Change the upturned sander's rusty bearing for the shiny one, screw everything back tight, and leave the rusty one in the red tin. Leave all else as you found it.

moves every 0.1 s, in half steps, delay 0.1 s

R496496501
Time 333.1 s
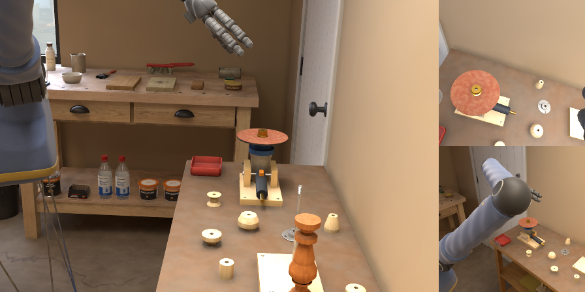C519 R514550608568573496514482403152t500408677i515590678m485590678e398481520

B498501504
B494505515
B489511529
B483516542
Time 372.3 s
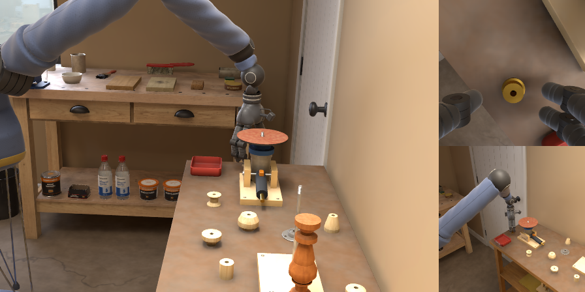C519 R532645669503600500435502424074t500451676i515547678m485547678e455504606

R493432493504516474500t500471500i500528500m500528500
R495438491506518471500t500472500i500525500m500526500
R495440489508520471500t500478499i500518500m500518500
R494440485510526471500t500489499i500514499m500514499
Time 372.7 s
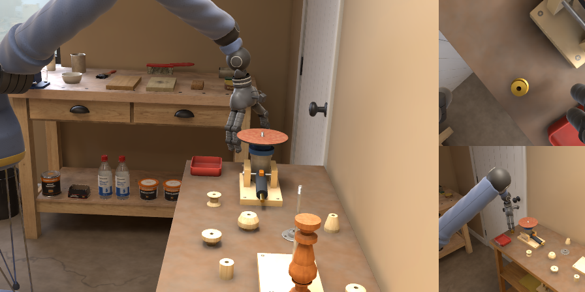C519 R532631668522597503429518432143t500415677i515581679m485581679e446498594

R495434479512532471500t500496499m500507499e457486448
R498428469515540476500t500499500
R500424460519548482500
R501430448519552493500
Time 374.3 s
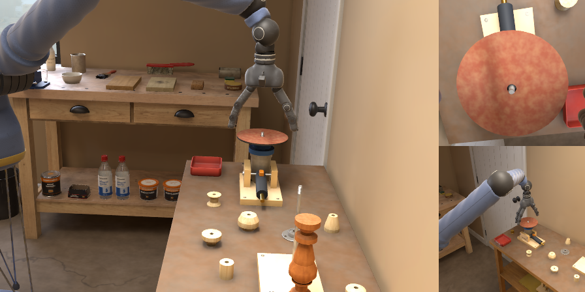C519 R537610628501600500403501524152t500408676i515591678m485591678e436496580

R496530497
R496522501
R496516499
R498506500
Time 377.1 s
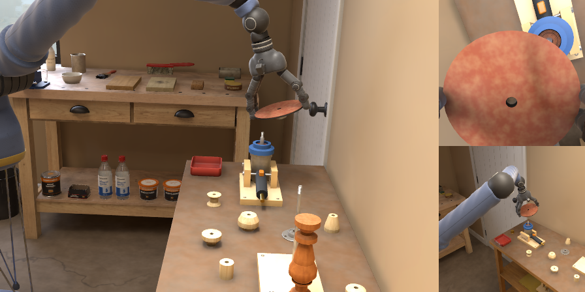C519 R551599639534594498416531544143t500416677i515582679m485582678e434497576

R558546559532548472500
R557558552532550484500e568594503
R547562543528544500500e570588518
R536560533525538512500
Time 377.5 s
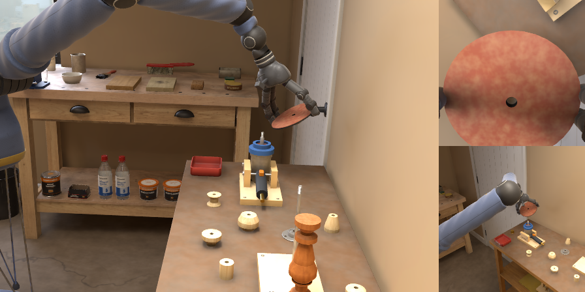C519 R564608651551586500442534574143t500416677i515582679m485582678e444511575

R527552524520532517500
R518546519513526520500
R512542514509520521500e540514560
R511540510507518523500e536496574
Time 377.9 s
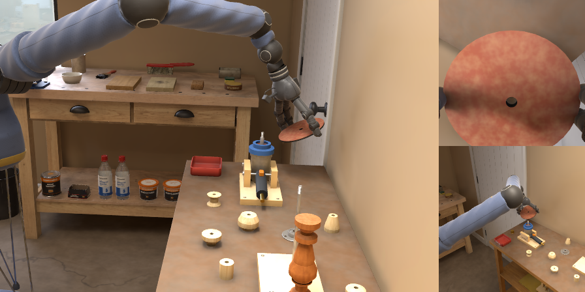C519 R571621656540591501460516590143t500416677i515582679m485582678e455520584

R511540508505516525500e532486587
R509538507505514525500e533486596
R507540505502514527500e534496600
R505540505500512526500e538508604
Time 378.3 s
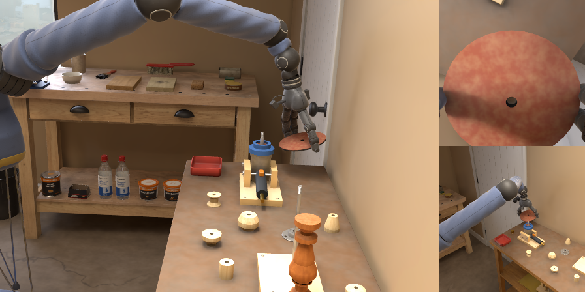C519 R573630658525597501469507595143t500416677i515582679m485582678e461517601

R503544505500510526500e536518602
R502548502501510522500e537530594
R500546500500510516500
R498544498499506508500
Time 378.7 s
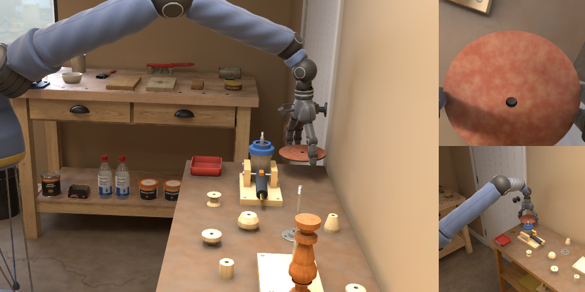C519 R574642659504600500478500598143t500416677i515582679m485582678e468518621

R496536499
R494526499
R496514499
R496504499
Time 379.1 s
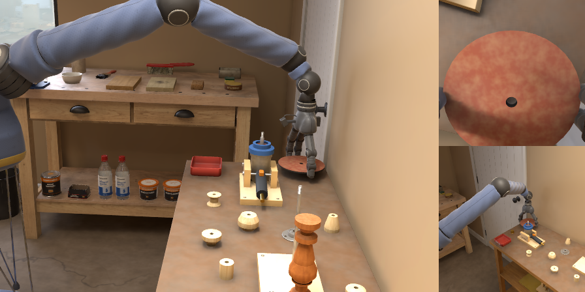C519 R574651659500600500481500598143t500416677i515582679m485582678e471523624

hold
hold
hold
hold
hold
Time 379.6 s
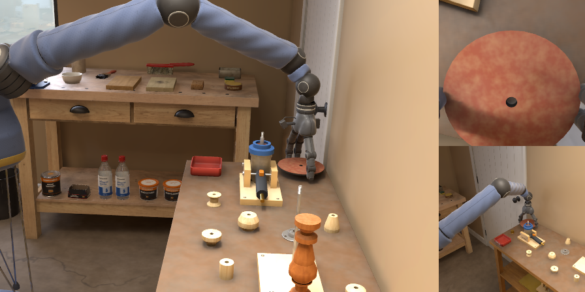C519 R574652659500600500481500598143t500416677i515582679m485582678e471524624

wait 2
R496496497t500508502i500493502m500492502
Rt500501500i500499500m500499500
Rt500499500i500501500m500501500
Rt500498500i500503500m500503500
Rt500498501i500502501
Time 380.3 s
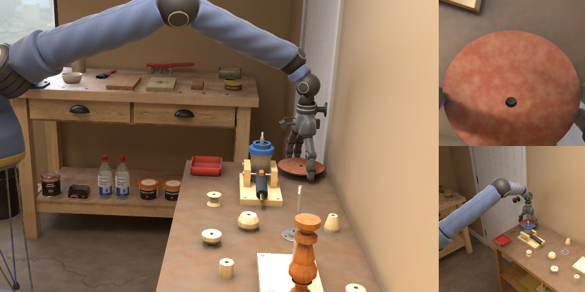C519 R574652659500600500481500598147t500414677i515583678m485583678e471524624

Rt500496501i500504501m500505501
Rt500495500i500505500
R498496500m500504500
Rm500502500
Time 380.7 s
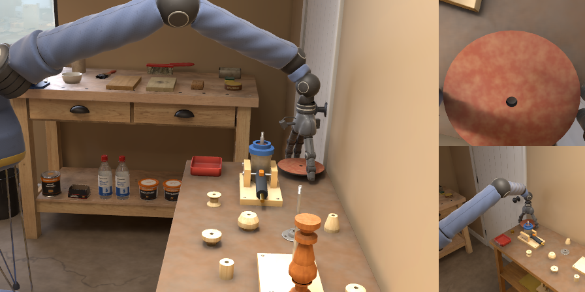C519 R574652659500600500481500598152t500409677i515589679m485589678e471524624

R496486499t500507500i500493500m500493500
R496464499t500512500i500489500m500489500
R496436499t500511499i500490499m500489499
R496412501t500509499i500491499m500490499
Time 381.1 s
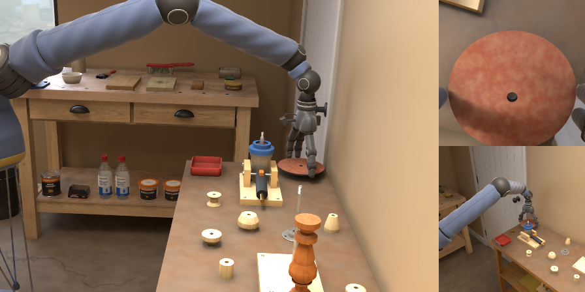C519 R574649659500600500481500598146t500414678i515583679m485583679e471523624

R496396501t500507499i500490499m500490499
R496390499t500507500i500489500m500488500
R496392497501506496500t500506500i500488500m500488500
R493400495502522488500t500507500i500488500m500487500
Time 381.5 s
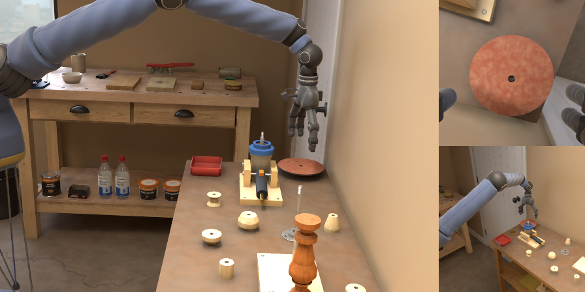C519 R574626659501600500481500598120t500426677i515569678m485568678e466513625

R487416490502532482500t500507500i500488500m500488500
R482438487503532478500t500508500i500495500m500495500e477496418
R480454487505530477500t500508500i500495500m500496500e478506410
R478464487507530477500t500509500i500497500m500498500e478510414
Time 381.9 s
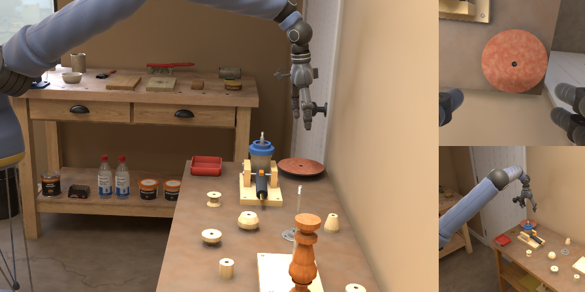C519 R573611657513599501500499600101t500433677i515558678m485557678e459506612

R474466484507530479500t500499500i500499500
R470468482507528479500t500502500i500494500m500494500
R469470479509528479500t500503500i500499500m500499500
R463474475511530481500t500506500i500499500e465500434
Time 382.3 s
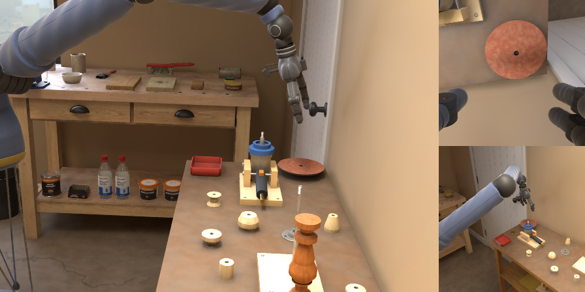C519 R568605654530596501521492597095t500438677i515556678m485555678e451507592

R458476470512534484500t500503500i500499500m500499500e454476451
R456474470514536486500t500507500i500494500m500495500e449464463
R447480460517542492500t500501500i500499500m500499500e451474461
R435484444522554501500i500502500m500502500e459498448
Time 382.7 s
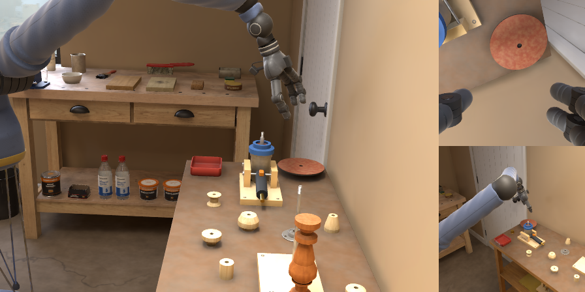C519 R560599647543590500546478586084t500445677i515551678m485551678e441502579

R428494437524562514500e473518448
R432506440522560527500e494522469
R442518450517556535500e511518493
R453528459513552538500e515494524
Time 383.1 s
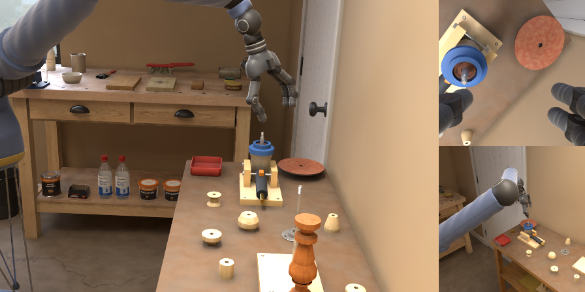C519 R545599635532595499580474554087t500444677i515554678m485554678e432503568

R460540466511548538500e522480547
R469550473509550538500e535488555
R480558481508556531500e547522537
R491556491506568517500e539528522
